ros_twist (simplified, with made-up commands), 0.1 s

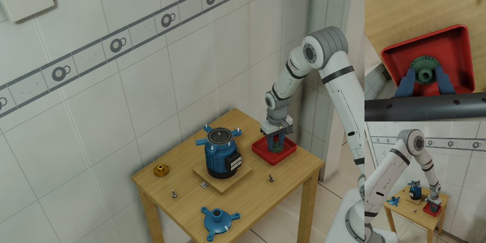R 474 -279 24, 0 0 -100, 56 83 0, 36. Base. Camera 43 847 1210, 46 -60 -65, -85 -52 -11

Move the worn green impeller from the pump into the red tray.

twist: {linear: {x: 0.003, y: -0.001, z: 0.066}, angular: {x: 0.00, y: 0.00, z: 0.00}}
gripper: {position: 0.036}
cmd_vel: {linear: {x: 0.000, y: 0.000}, angular: {z: 0.00}}
